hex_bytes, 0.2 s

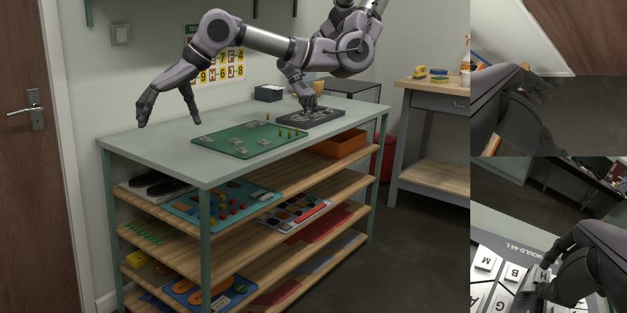R 341 482 1903, 12 99 6, 57 -2 -82, 8, tips 14 31 125, 22 63 126, 5 44 63, -12 43 56, -28 40 51. L -140 256 913, 0 100 0, 100 0 5, 96, tips 15 12 123, 26 -105 124, 5 -106 125, -16 -106 122, -40 -102 103. Base. Camera 1389, 0 35 94, 100 -1 0

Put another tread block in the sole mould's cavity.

8097FD81E800800800FFF800800800800800800800800800800800800800800800800800800800800800000800800800800800800800800800800800800800800800800800800
